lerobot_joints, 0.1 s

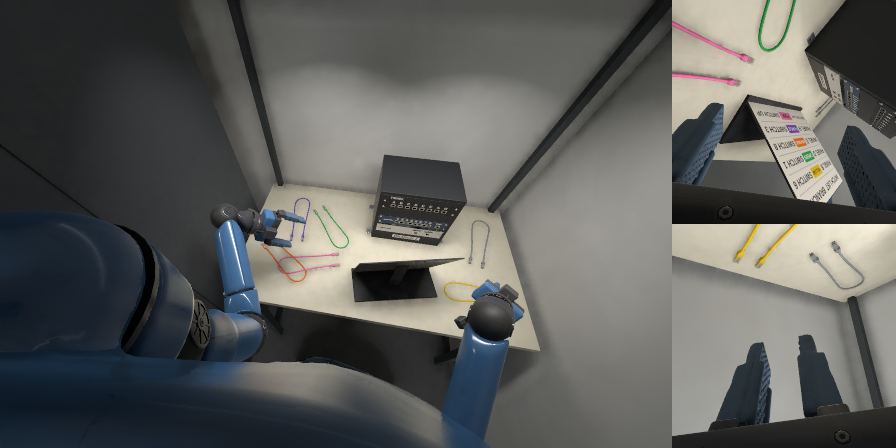R joints 3 -16 136 -26 -74 29, 454 -326 237, 64 -45 -62, 57 82 0, 26. L joints 37 6 105 55 -107 -149, 482 300 196, 42 -67 -61, 56 -34 76, 94. Torso joints 786. Base. Camera 101 24 863, 56 19 -81, 32 -95 0
{"right_j1.pos": 2.6, "right_j2.pos": -16.2, "right_j3.pos": 135.5, "right_j4.pos": -26.1, "right_j5.pos": -73.9, "right_j6.pos": 29.2, "right_grip.pos": 27, "left_j1.pos": 37.2, "left_j2.pos": 6.4, "left_j3.pos": 104.8, "left_j4.pos": 55.2, "left_j5.pos": -106.8, "left_j6.pos": -149.1, "left_grip.pos": 100, "t1.pos": 786.2, "forward.pos": 0.0, "left.pos": 0.0, "turn_left.pos": 0.0}

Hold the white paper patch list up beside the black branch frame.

{"right_j1.pos": 3.1, "right_j2.pos": -16.3, "right_j3.pos": 135.9, "right_j4.pos": -25.6, "right_j5.pos": -73.9, "right_j6.pos": 28.7, "right_grip.pos": 27, "left_j1.pos": 31.9, "left_j2.pos": 2.5, "left_j3.pos": 115.2, "left_j4.pos": 52.3, "left_j5.pos": -105.3, "left_j6.pos": -136.4, "left_grip.pos": 57, "t1.pos": 786.2, "forward.pos": 0.1, "left.pos": 0.5, "turn_left.pos": 0.0}
